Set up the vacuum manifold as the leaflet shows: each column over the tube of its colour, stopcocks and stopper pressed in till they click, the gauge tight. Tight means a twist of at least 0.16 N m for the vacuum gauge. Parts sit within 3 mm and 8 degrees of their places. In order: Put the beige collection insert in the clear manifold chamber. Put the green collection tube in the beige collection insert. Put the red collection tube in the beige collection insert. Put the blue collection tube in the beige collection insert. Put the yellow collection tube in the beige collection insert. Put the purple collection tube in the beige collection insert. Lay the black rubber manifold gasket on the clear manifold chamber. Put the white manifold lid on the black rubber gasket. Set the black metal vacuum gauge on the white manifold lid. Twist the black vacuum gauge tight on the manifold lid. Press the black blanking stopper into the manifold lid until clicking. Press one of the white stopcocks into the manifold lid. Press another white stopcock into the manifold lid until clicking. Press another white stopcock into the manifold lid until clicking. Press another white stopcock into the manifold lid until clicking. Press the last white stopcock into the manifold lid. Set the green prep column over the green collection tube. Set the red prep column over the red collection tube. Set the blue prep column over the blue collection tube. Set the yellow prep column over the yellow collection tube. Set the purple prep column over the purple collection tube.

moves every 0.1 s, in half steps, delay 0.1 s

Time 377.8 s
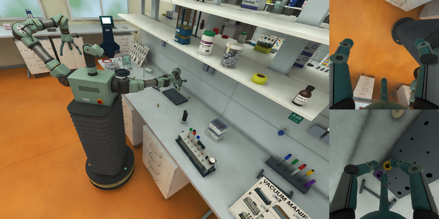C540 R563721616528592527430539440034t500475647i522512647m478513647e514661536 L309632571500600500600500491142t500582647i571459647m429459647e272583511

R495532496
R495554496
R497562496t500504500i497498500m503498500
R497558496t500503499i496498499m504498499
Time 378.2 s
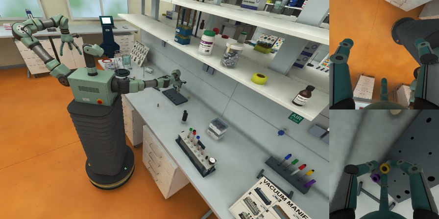C540 R563729615528592527430539440033t500476647i522512647m479512647e513665537 L309632571500600500600500491142t500582647i571459647m429459647e272583511

R496546498t500503500i497499500m503499500
R496530498t500503499i496498499m503498499
R497518496t500506498i493496497m507496497
Rt500500501i500500501m500500501
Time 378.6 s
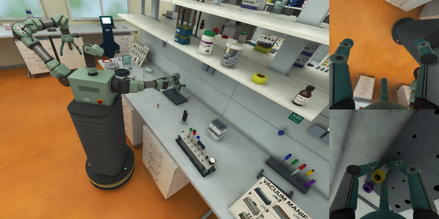C540 R563736616528592527430539440022t500481645i516509645m483510645e512669539 L309632571500600500600500491142t500582647i571459647m429459647e272583511

Rt500498501i502501501m498501501
R496496498
Rt500504500i497498500m503498500
Ri496498500
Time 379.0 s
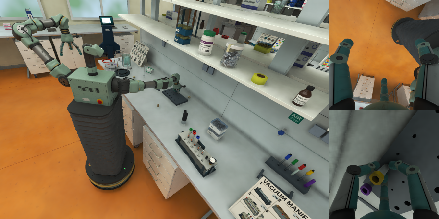C540 R563737615528592527430539440024t500480646i517510646m483510646e512670539 L309632571500600500600500491142t500582647i571459647m429459647e272583511

Rt500505500i496498500m504498500
Rt500505500i496498500m504498500
Rt500502500i500500501m504498500
Rt500503499i495497498m504497498
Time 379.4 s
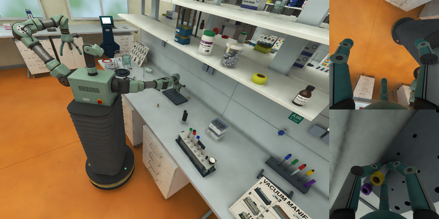C540 R563737616528592527430539440016t500485647i514508647m486508647e512670539 L309632571500600500600500491142t500582647i571459647m429459647e272583511

Rt500506496i490494494m508495495
hold
Ri492495495
hold
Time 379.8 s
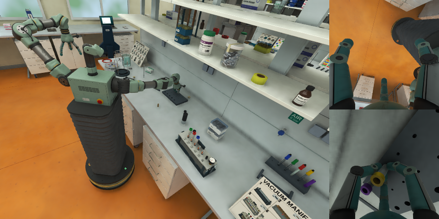C540 R563737615528592527430539440014t500485646i513507646m486507646e512670539 L309632571500600500600500491142t500582647i571459647m429459647e272583511

Rm508496496
Ri492495496
Rm509496496
Ri491495496
Rt500506497m509496495
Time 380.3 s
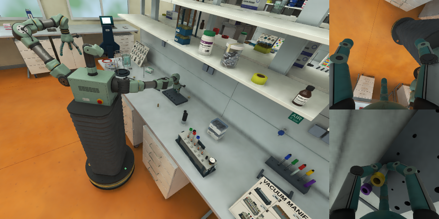C540 R563737616528592527430539440014t500485646i513508646m487507646e512670539 L309632571500600500600500491142t500582647i571459647m429459647e272583511

Ri491495495
R497496496i490494495m510495495
R495494496
hold
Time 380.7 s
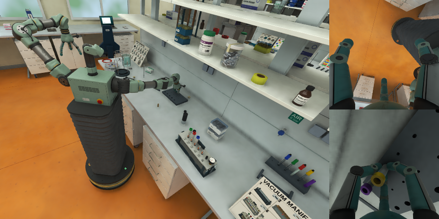C540 R563737615528592527430539440014t500486645i513508646m487507646e512670539 L309632571500600500600500491142t500582647i571459647m429459647e272583511

Rt500507497i490494494
hold
Ri489494494m511495494
hold
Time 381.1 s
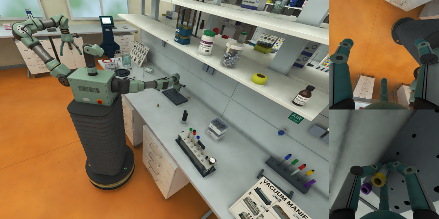C540 R562737615528592527430539440013t500486645i513507646m487507646e512669538 L309632571500600500600500491142t500582647i571459647m429459647e272583511

R497488496
R497474496
R497450496
R497426496
R498416495
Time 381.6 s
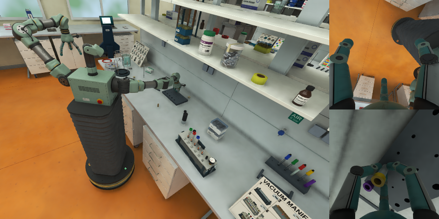C540 R563732615528592527430539440013t500486645i513507646m487507646e514666537 L309632571500600500600500491142t500582647i571459647m429459647e272583511

R498424490
R504440469499506502500
R510454438500512504500
R519462407499518506500
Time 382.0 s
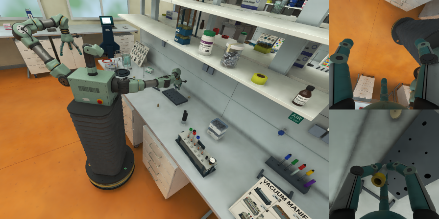C540 R563720613528592527429539441013t500486645i513507646m487507646e518660531 L309632571500600500600500491142t500582647i571459647m429459647e272583511

R524464383500522509500
R527466368498526508500
R529468358498528508500
R529470354498530508500
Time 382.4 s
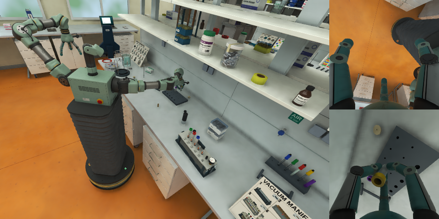C540 R568714592527593523420535452013t500486645i513507646m487507646e525657511 L309631571500600500600500491142t500582647i571459647m429459647e272583511

R531470350498530508500
R529472349498532508500
R527472349498532508500
R525472348498532508500
